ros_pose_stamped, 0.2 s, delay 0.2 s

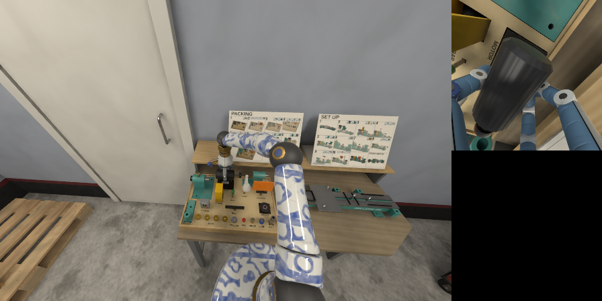R 601 196 123, 3 -2 -100, 100 1 3, 33, tips 0 -57 146, 5 7 146, -4 6 147. Base. Head 4 42. Camera 25 157 812, 74 5 -67, 7 -100 0
pose: {position: {x: 0.6006, y: 0.1964, z: 0.1227}, orientation: {x: 0.705, y: 0.709, z: 0.003, w: 0.019}}
gripper: {position: 0.0328}
thumb: {thumb_x: 0.0000, thumb_y: -0.0571, thumb_z: 0.1459}
index: {index_x: 0.0051, index_y: 0.0067, index_z: 0.1463}
middle: {middle_x: -0.0044, middle_y: 0.0063, middle_z: 0.1468}
base: {forward: 0.0000, left: 0.0000, turn_left: 0.000}
head: {pan: 0.068, tilt: 0.733}

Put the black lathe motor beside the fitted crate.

pose: {position: {x: 0.5996, y: 0.1965, z: 0.1190}, orientation: {x: 0.705, y: 0.709, z: 0.000, w: 0.016}}
gripper: {position: 0.0419}
thumb: {thumb_x: 0.0000, thumb_y: -0.0191, thumb_z: 0.1386}
index: {index_x: -0.0285, index_y: -0.0161, index_z: 0.1103}
middle: {middle_x: 0.0312, middle_y: -0.0174, middle_z: 0.1085}
